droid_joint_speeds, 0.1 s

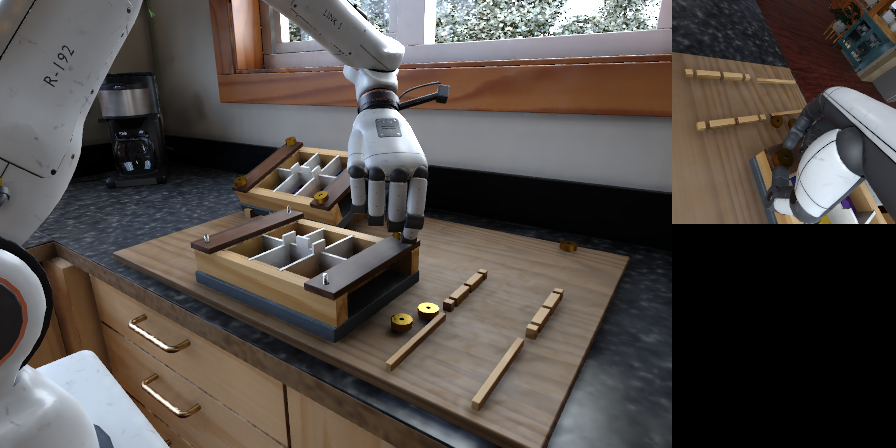R joints -11 30 84 -62 118 105, 585 2 87, 0 1 -100, -64 -77 -1, 14, tips 24 41 154, 25 92 157, 9 61 105, -14 57 94, -31 56 85. Torso joints 520. Base. Camera 76 -392 334, 65 68 -33, 72 -70 -3

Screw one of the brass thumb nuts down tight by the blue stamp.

[-0.19, -0.66, 0.96, -0.08, -1.48, -0.54, 0.90, 0.000, 0.000, 0.000, 0.000, 0.000, 0.000, 0.000, 0.000, 0.000, 0.000, 0.000, 0.000, 0.000, 0.000, 0.000, 0.000, 0.000, 0.000, 0.00]
